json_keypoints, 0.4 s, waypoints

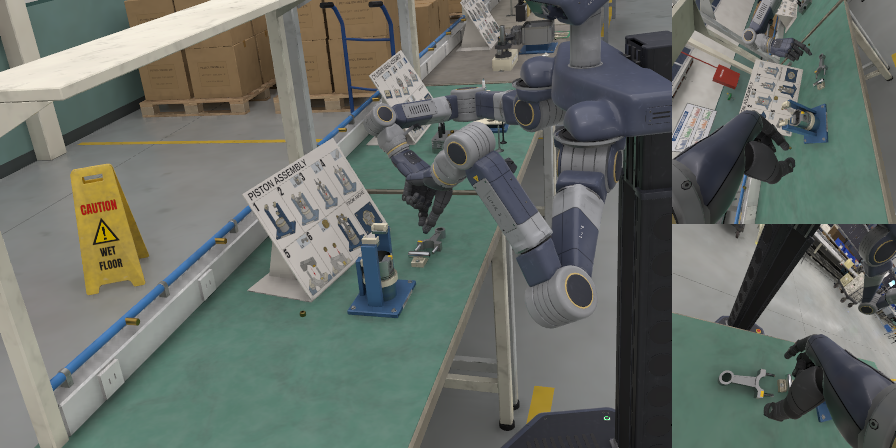R 379 -230 130, 0 0 -100, -70 72 0, 54, tips 15 0 124, 15 93 125, 6 44 75, -10 40 66, -22 39 60. L 402 213 264, 35 -2 -94, -22 97 -10, 5, tips 15 -32 124, 15 -61 126, 6 -44 75, -10 -40 66, -21 -39 60. Base. Camera 466 1600 874, 7 -92 -39, -99 -2 -13
{"right": {"points": [379.1, -230.7, 250.2, 404.7, -256.4, 130.1, 353.4, -203.8, 130.3], "thumb": [15.3, 0.2, 124.3], "index": [15.5, 93.4, 125.1], "middle": [6.4, 44.0, 74.6], "ring": [-10.0, 39.7, 66.5], "little": [-21.7, 38.6, 59.6]}, "left": {"points": [360.1, 214.5, 376.3, 399.4, 224.6, 262.7, 404.7, 200.5, 265.1], "thumb": [14.8, -32.3, 124.0], "index": [15.4, -60.7, 125.6], "middle": [6.4, -43.5, 74.6], "ring": [-9.9, -40.2, 66.2], "little": [-21.3, -38.9, 59.7]}, "base": [0.0, 0.0, 0.000]}

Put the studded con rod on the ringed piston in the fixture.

{"right": {"points": [375.0, -213.0, 183.0, 408.2, -228.6, 63.0, 342.2, -196.2, 63.0], "middle": [6.4, 44.0, 74.5], "ring": [-10.5, 39.5, 67.0], "little": [-21.3, 38.8, 60.2]}, "left": {"points": [394.1, 300.9, 472.7, 388.1, 311.6, 352.7, 400.5, 290.1, 352.7], "thumb": [14.9, -32.2, 124.0], "index": [15.3, -60.6, 125.6], "middle": [6.4, -43.5, 74.7], "ring": [-9.9, -40.2, 66.3], "little": [-21.0, -38.9, 59.8]}}
